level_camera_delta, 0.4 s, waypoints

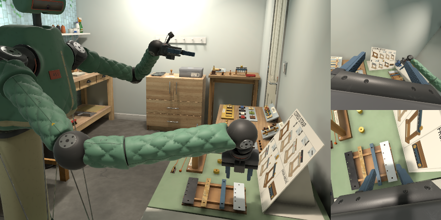R 251 480 883, 13 89 44, 97 -1 -25, 57. L 102 120 1476, 73 7 -68, -66 -16 -73, 110. Base. Camera 597, 0 27 96, 100 -1 0

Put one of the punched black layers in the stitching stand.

R509528502498497502500 L499499500500500500500 B500500500
